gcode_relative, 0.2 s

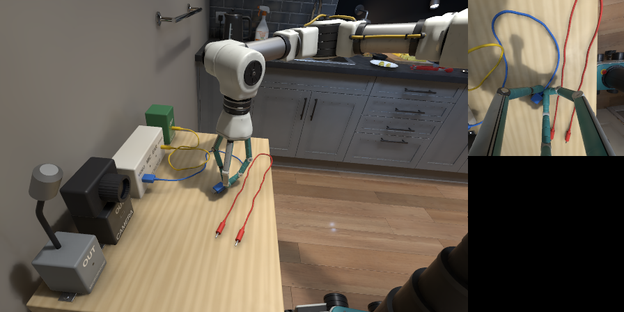R 539 -141 21, 2 3 -100, -82 57 0, 3, tips 0 -13 199, -1 0 199, -8 5 198. Camera 481 338 445, 9 -81 -58, -99 -15 6

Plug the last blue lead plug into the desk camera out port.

G91 G1 X0.4 Y-0.2 Z3.2 A0.0 B0.0 C0.0 S0.1
M100 (thumb) 0.0 -2.5 1.5
M100 (index) 3.3 2.4 2.7
M100 (middle) -3.5 1.8 2.3
